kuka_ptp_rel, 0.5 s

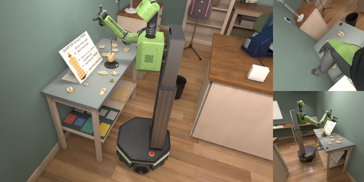R joints 39 49 101 -113 151, 529 -572 1109, 78 -48 -40, -63 -58 -52, 48, tips 15 4 124, 15 90 126, 6 44 74, -10 41 66. Torso joints 649. Base. Camera 83 1212 1811, 2 -77 -64, -100 -7 6

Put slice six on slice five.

PTP_REL {A1 2.17, A2 3.29, A3 -20.82, A4 0.14, A5 1.73}
GRIP(47.5)
